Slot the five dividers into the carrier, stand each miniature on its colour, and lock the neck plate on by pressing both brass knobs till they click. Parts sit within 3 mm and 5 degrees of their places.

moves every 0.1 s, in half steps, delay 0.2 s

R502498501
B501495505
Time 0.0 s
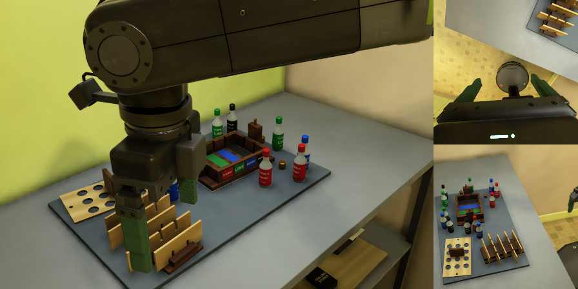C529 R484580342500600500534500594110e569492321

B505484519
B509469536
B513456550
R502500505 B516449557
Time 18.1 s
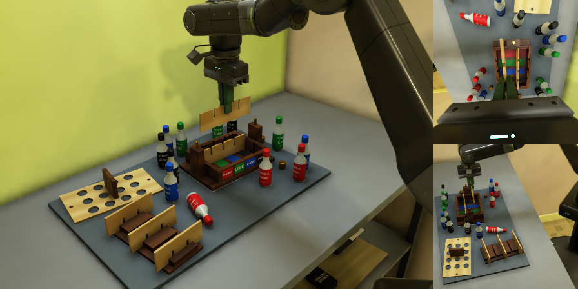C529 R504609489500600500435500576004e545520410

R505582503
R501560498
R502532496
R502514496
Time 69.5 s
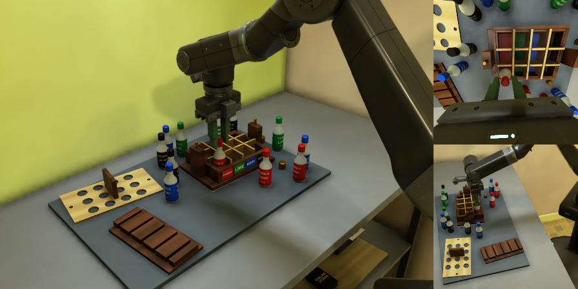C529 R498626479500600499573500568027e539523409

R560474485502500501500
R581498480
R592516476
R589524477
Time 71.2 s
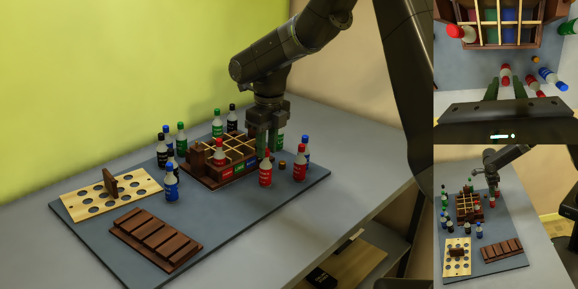C529 R528631472500600500573500568030e553512406

R501498498500500500479
hold
hold
hold
hold
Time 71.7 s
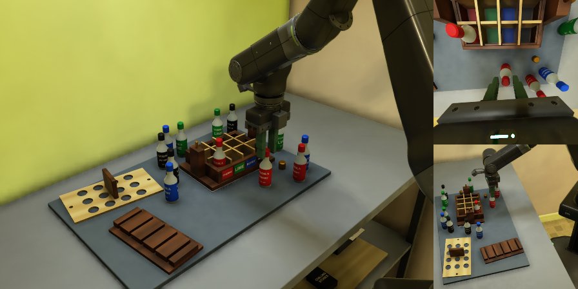C529 R528631472500600500573500568018e553512406

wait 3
R501480498
R498456499
R495426502
R486408506
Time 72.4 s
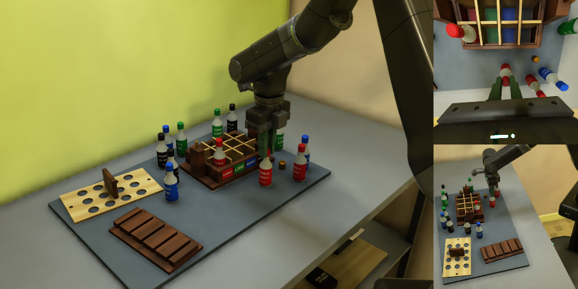C529 R528629472500600500573500568016e554512405

R473402513
R459406521
R443420531
R427436538
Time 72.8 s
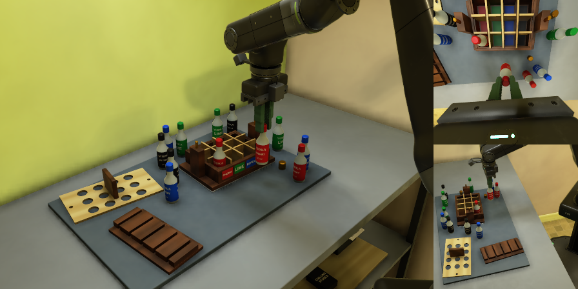C529 R523609474500600500573500568016e556507399

R416456544
R410474545
R408494546
R410510545
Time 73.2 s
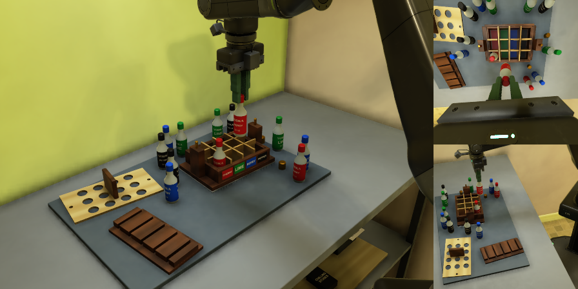C529 R507597484501600500573500568016e547516406

R425538539
R444560529
R468564517
R487554507
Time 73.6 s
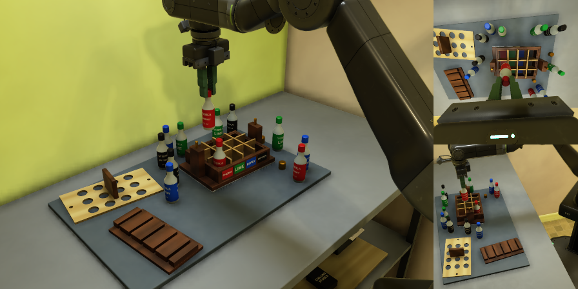C529 R489602493501600499573500568016e535532415

R498532499
R502512496
hold
hold
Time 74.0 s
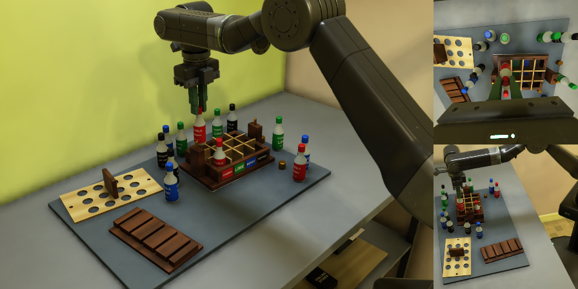C529 R486612495500600500573500568016e533535417

hold
R501520498
R501544498
R501562498
R503562499
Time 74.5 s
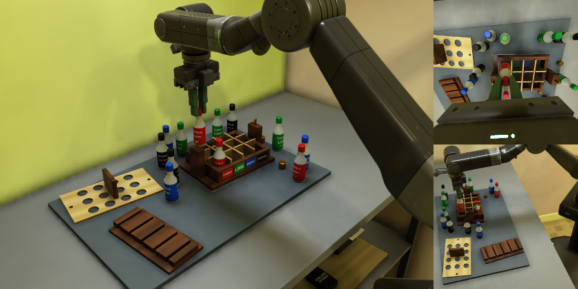C529 R485614495500600500573500568016e533536417

R504542497
R504516497500500500511
R501500498
hold
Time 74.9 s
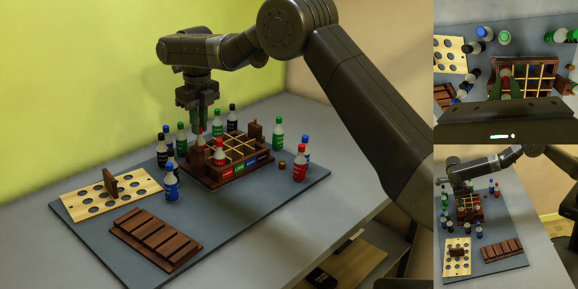C529 R486627495500600500573500568016e531539419

hold
hold
hold
hold
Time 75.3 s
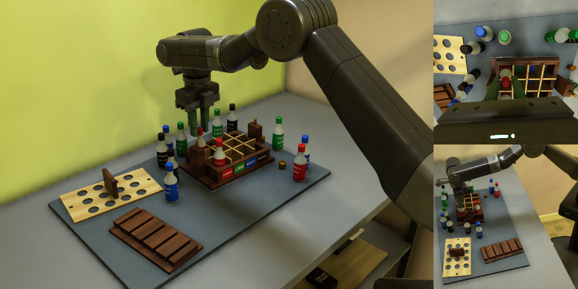C529 R485627495500600500573500568027e531540419

R501480498500500500503
R499464502502500501500
R482464520509500509500
R464474542517500516500
R451486558521500520500
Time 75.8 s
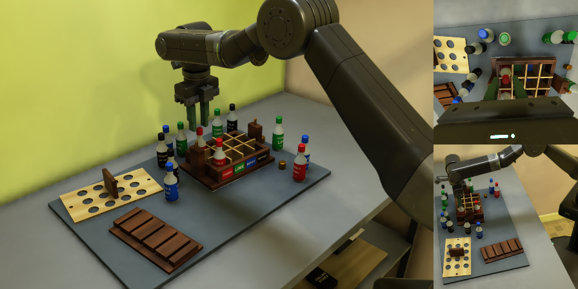C529 R485622496499600501573500568030e531539419

R447494560524500522500
R457506552519500519500
R469516538513500514500
R484514521
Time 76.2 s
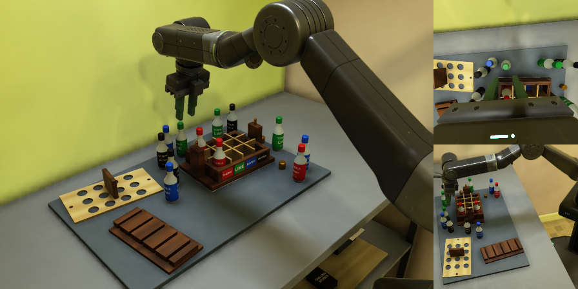C529 R473621509484597517573500568030e529544421

R496506507
hold
hold
R502498496
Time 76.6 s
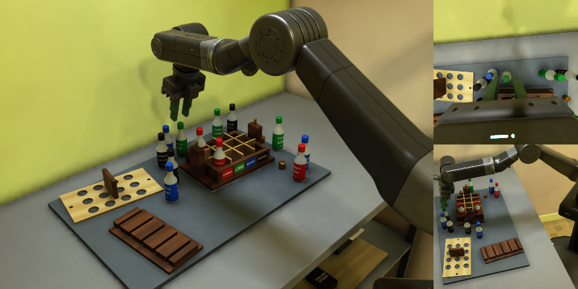C529 R471623512481596520573500568030e529547423

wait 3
R502526496
R502548496
R501540498
R503514499
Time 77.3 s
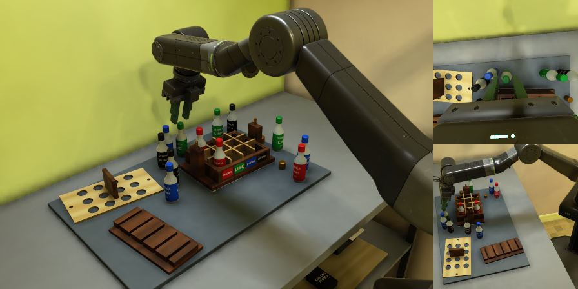C529 R471629512481596520573500568030e528549423

hold
hold
hold
R501498498500500500479
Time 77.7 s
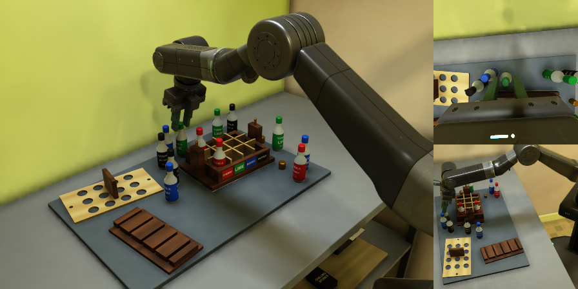C529 R471631512481596520573500568030e528549424

hold
hold
hold
hold
hold
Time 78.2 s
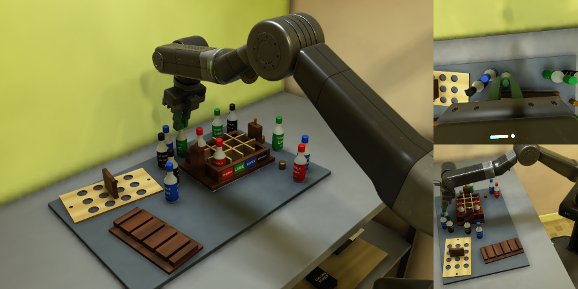C529 R471631512481596520573500568017e528549424

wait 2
R502476496
R504452497
R507422495
R512406490
R520394484
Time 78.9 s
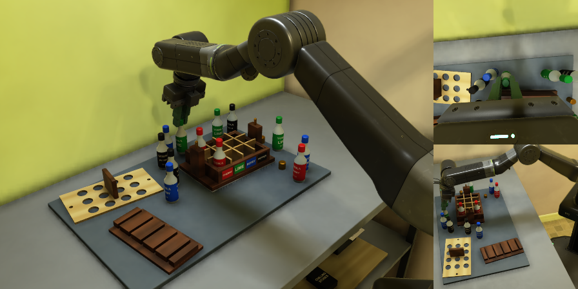C529 R471626512481596520573500568016e528548423

R531396476
R546406465
R560422455
R575448445
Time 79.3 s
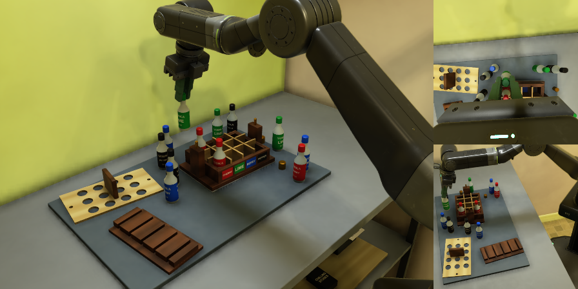C529 R476603509481596520573500568016e535532416

R583472438
R585498434
R584522436
R571550447
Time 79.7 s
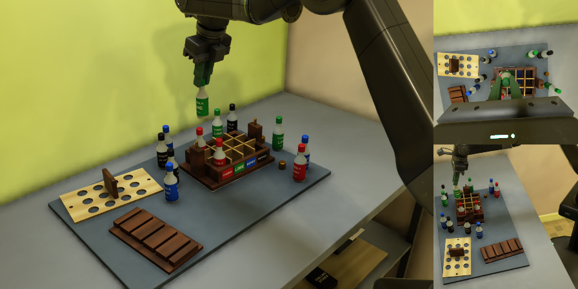C529 R490594498481596520573500568016e545518407

R553570460
R529572475
R514558487
R506532494
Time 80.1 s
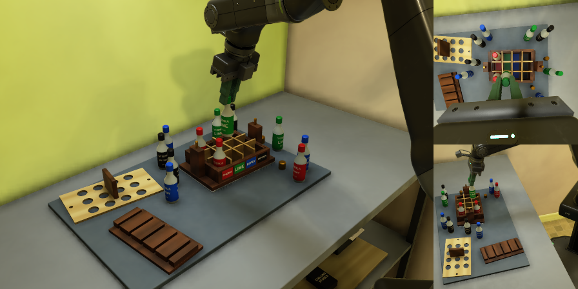C529 R505604487481596520573500568016e553509400

R504512497
hold
R501498498
hold
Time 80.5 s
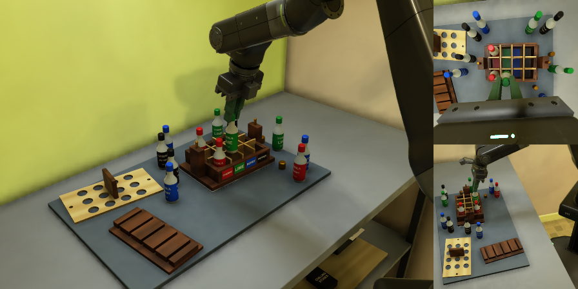C529 R506612486481596520573500568016e553510401

hold
R501520498
R501544498
R501562498
R501562498
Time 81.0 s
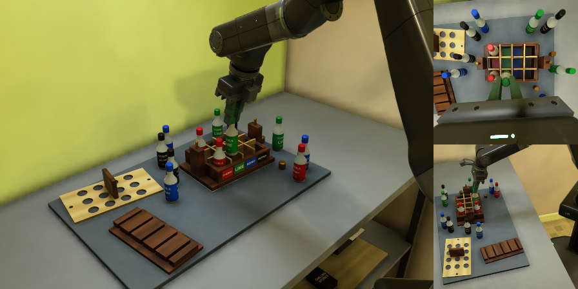C529 R506616486481596520573500568016e552511402

R501542498
R502516496500500500511
R502500496
hold
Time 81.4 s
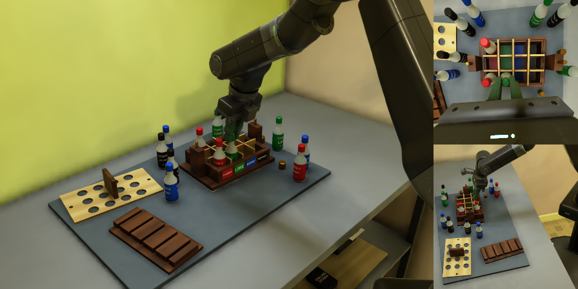C529 R506627486481596520573500568016e549515406

hold
hold
hold
R503478499500500500503
R501454503
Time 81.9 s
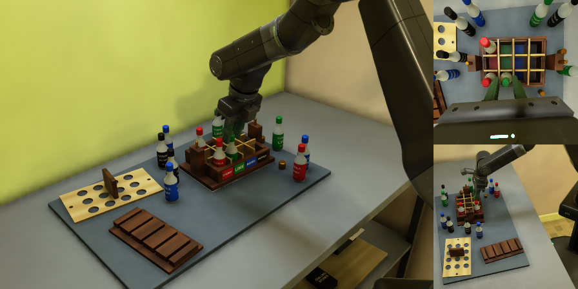C529 R506627486481596520573500568027e549515406

R497440523502500501500
R493442548504500502500
R486464577503500504500
R482490597503500504500
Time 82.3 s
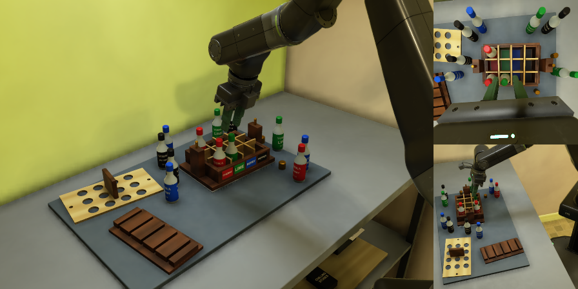C529 R505616491481596521573500568030e550514406

R479512607505500503500
R479522607505500503500
R479526604504500505500
R480526602504502505500
